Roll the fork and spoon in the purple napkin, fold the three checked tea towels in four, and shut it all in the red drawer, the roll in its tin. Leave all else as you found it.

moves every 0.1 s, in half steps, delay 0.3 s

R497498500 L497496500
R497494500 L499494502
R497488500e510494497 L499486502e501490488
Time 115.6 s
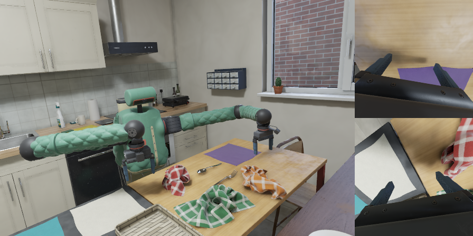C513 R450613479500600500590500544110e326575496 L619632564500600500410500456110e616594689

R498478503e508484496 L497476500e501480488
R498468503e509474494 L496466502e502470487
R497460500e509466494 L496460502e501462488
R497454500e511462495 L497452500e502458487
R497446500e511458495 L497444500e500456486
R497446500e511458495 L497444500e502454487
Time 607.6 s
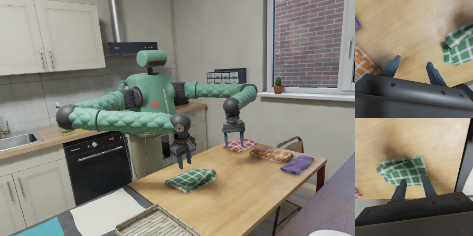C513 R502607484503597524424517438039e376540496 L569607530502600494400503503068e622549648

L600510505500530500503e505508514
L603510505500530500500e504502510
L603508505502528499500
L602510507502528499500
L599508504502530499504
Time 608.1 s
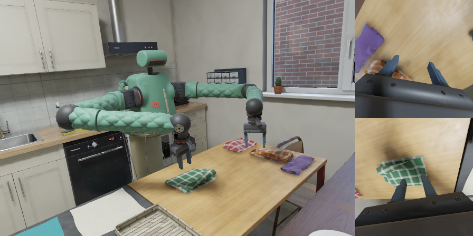C513 R502607484503597524424517438039e376540496 L599610530500600496406502533075e625550657

L603510505502530499500
L600510505502530499500
L602508507502530499500e491506478
L599508506502528499504e489502470
L587506506502524499500
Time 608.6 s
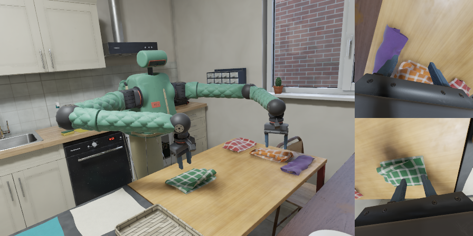C513 R502607484503597524424517438039e375540496 L626613531500600498418501558079e626550660

L569506503502520499500
L552504502500516500500
L537502502500512500500
L520500504
hold
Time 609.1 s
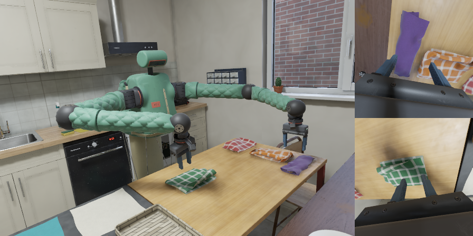C513 R502607484503597524424517438039e375540496 L650616531499600500434500575083e625551657

L501496504
hold
hold
hold
L500504500
L502512499500500500504
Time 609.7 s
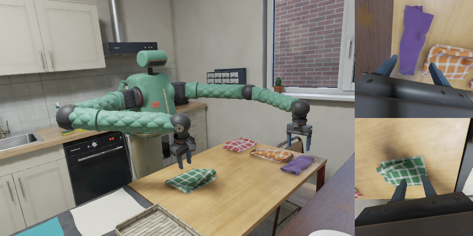C513 R502607484503597524424517438039e375540496 L653616531499600500437500577083e625551656

L502518499
L503522497500500500507
L505532496
L505540493499500498503
L505542493e481524458
L505538493
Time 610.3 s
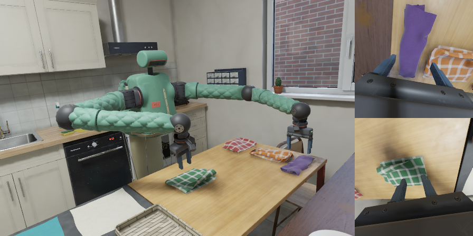C513 R502607484503597524424517438039e375540496 L654620530499600500437500577090e624553654

L504528499
L500522503502502499500
L498516504
L498516501500500500500
L500516503
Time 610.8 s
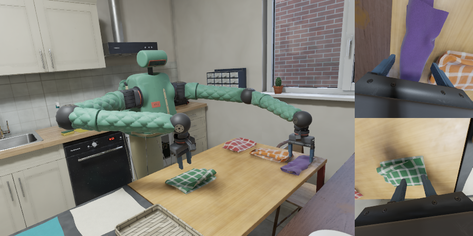C513 R502607484503597524424517438039e375540496 L655631528500600500437500577093e622558651

L500516503
L500512503
L500510503
L500508503
L500506503
